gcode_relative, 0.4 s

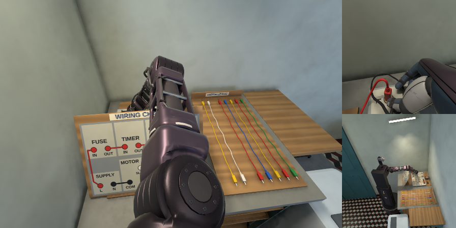R 386 -503 61, 13 60 -79, 96 -26 -4, 10, tips 13 23 105, 12 56 106, 6 37 61, -9 34 55, -18 33 48. Base. Head -80 42. Camera 66 -87 604, 13 -73 -67, -98 -17 0

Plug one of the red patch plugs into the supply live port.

G91 G1 X-4.9 Y-23.8 Z30.3 A-6.4 B-2.9 C3.1 S14.6
M100 (thumb) -0.2 -1.1 -0.4
M100 (index) 0.6 -1.7 0.5
M100 (middle) 0.0 0.9 0.4
